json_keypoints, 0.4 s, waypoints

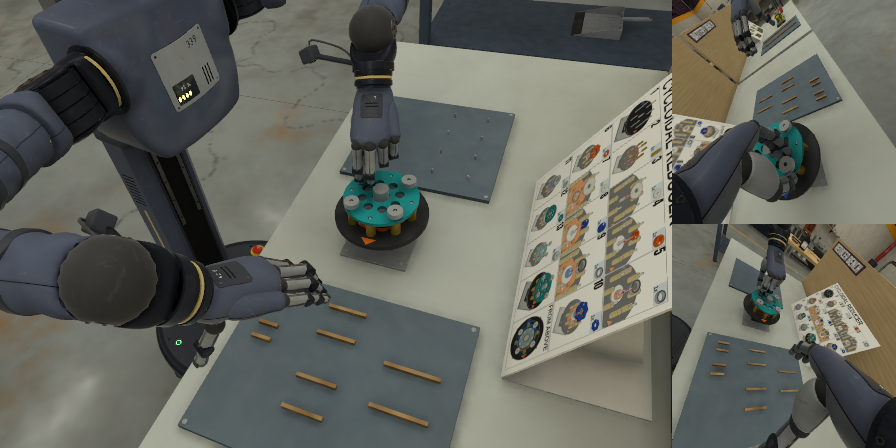R 539 -360 192, 0 0 -100, 34 94 0, 96, tips 15 -26 115, 21 119 115, 4 121 117, -12 121 113, -28 117 92. L 481 2 116, 0 1 -100, -44 90 1, 26, tips 15 -27 124, 24 -67 126, 6 -67 125, -10 -40 62, -21 -39 57. Base. Camera 830 -570 707, -41 55 -73, 85 51 -9
{"right": {"points": [539.5, -359.8, 312.4, 519.7, -414.3, 192.4, 559.3, -305.2, 192.4], "thumb": [15.1, -26.3, 114.8], "index": [21.4, 119.4, 115.2], "middle": [4.0, 120.5, 116.6], "ring": [-12.0, 120.6, 112.8], "little": [-28.2, 117.2, 92.0]}, "left": {"points": [481.9, 1.2, 236.1, 471.2, 22.7, 116.3, 491.4, -18.2, 115.9], "thumb": [14.8, -26.5, 124.1], "index": [24.0, -67.1, 125.6], "middle": [6.0, -67.1, 125.2], "ring": [-9.7, -39.6, 62.2], "little": [-21.3, -39.0, 57.0]}, "base": [0.0, 0.0, 0.000]}

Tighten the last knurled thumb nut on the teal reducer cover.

{"right": {"points": [539.7, -359.5, 312.2, 519.9, -414.0, 192.2, 559.5, -305.0, 192.2], "thumb": [14.9, -25.9, 114.6], "middle": [4.0, 120.2, 116.5], "little": [-28.0, 117.2, 91.9]}, "left": {"points": [481.8, 1.5, 236.1, 460.4, 11.2, 116.2, 502.6, -7.8, 116.1], "thumb": [14.7, -26.6, 124.1], "ring": [-9.9, -39.4, 64.5], "little": [-21.4, -38.9, 59.8]}, "base": [0.0, 0.0, 0.001]}
